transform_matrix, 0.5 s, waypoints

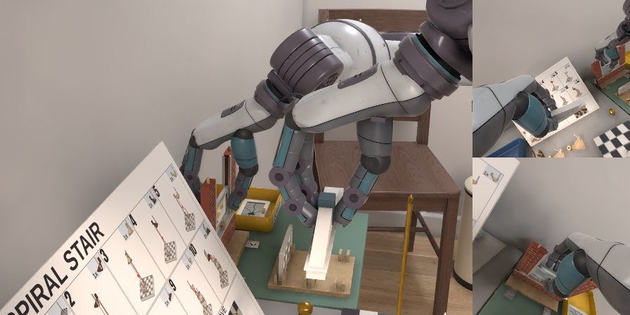R 768 -68 866, 5 0 -100, 100 -3 5, 26, tips 22 35 153, 33 81 155, 9 81 155. L 584 256 1018, 7 -1 -100, -100 4 -7, 11, tips 22 -41 153, 34 -72 154, 9 -74 155. Camera 555 933 1336, 17 -91 -37, -98 -19 1
right matrix: 0.028 0.998 0.052 0.768 1.000 -0.028 -0.002 -0.068 0.000 0.052 -0.999 0.866; gripper: 0.026; thumb: 0.022 0.035 0.153; index: 0.033 0.081 0.155; middle: 0.009 0.081 0.155
left matrix: -0.040 -0.997 0.072 0.584 -0.999 0.040 -0.006 0.256 0.003 -0.073 -0.997 1.018; gripper: 0.011; thumb: 0.022 -0.041 0.153; index: 0.034 -0.072 0.154; middle: 0.009 -0.074 0.155

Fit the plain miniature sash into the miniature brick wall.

right matrix: 0.028 0.998 0.052 0.768 1.000 -0.028 -0.002 -0.068 0.000 0.052 -0.999 0.907
left matrix: -0.039 -0.997 0.069 0.584 -0.999 0.039 -0.004 0.255 0.001 -0.069 -0.998 1.018; gripper: 0.000; thumb: 0.022 -0.056 0.149; index: 0.033 -0.067 0.153; middle: 0.008 -0.066 0.153
